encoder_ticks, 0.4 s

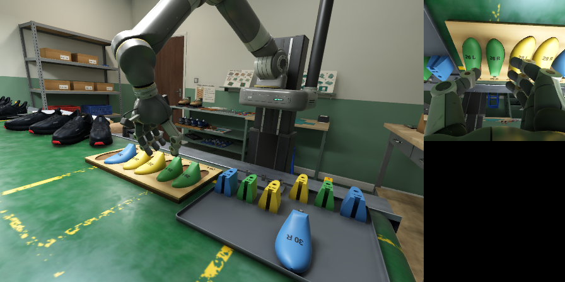R joints 18 52 12 87 -37 76 65, 567 -115 127, -37 -3 -93, 8 -100 0, 58, tips 0 -42 176, 30 40 178, 0 39 178, -30 39 178. Torso joints 852. Base. Camera 966 358 317, -78 -57 -26, -60 80 7
2252,2636,2179,3039,1627,2908,2787,58,0,-42,176,30,40,178,0,39,178,-30,39,178,852,0,0,2048

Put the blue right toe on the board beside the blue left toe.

2171,2636,2212,3051,1644,2906,2885,58,0,-42,176,30,40,178,0,40,178,-30,39,178,852,0,0,2048
